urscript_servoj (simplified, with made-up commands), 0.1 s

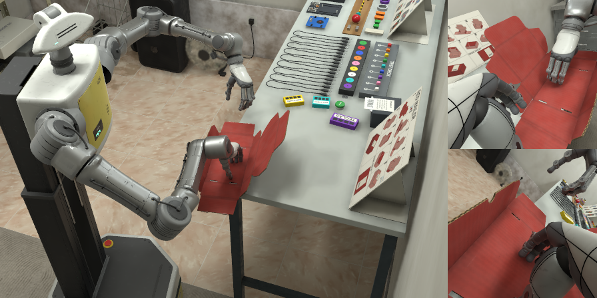R joints 53 20 -76 102 43 -52 5, 519 147 839, 14 1 -99, 8 100 2, 66, tips 12 10 134, 24 92 135, 6 93 135, -11 95 131. L joints 11 77 -17 110 106 -58 -17, 506 410 943, -22 -25 -94, -75 66 1, 70, tips 11 -5 134, 25 -92 136, 6 -90 136, -11 -90 131. Torso joints 775. Base. Camera 741 -1289 2240, -13 73 -67, 99 13 -4
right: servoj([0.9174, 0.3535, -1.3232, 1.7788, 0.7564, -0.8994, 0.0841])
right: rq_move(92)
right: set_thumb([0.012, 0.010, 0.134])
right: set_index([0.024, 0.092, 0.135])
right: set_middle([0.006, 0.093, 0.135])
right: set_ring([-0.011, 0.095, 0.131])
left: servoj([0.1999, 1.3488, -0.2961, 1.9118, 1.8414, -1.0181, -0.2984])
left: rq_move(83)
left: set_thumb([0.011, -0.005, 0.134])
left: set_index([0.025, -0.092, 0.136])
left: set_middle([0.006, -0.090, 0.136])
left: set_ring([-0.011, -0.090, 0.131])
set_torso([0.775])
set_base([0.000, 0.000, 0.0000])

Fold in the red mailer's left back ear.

right: servoj([0.9104, 0.3531, -1.3289, 1.7671, 0.7578, -0.8888, 0.0749])
right: rq_move(89)
right: set_index([0.025, 0.093, 0.135])
right: set_ring([-0.011, 0.094, 0.131])
left: servoj([0.3296, 1.2532, -0.3449, 1.7593, 1.8691, -1.0926, -0.2576])
left: rq_move(118)
left: set_thumb([0.013, -0.014, 0.134])
left: set_index([0.025, -0.085, 0.136])
left: set_middle([0.006, -0.086, 0.136])
left: set_ring([-0.011, -0.086, 0.131])
set_base([0.000, 0.000, -0.0002])
